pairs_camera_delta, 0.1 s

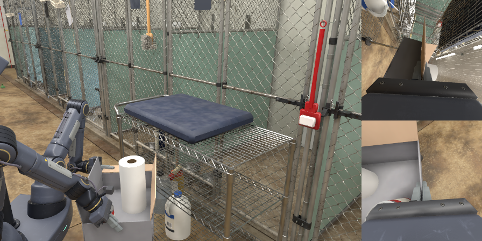R -232 399 1063, 60 74 30, 8 32 -94, 4. L -353 249 1460, 95 2 -31, -1 -99 -12, 3. Camera 1371, 0 -95 -33

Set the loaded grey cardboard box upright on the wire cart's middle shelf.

R: position x=+44 y=-10 z=+28 rotation rx=+0.4 ry=-1.0 rz=-0.3 grip=-4 | L: position x=+40 y=-8 z=+27 rotation rx=+0.4 ry=-0.5 rz=-0.1 grip=-3
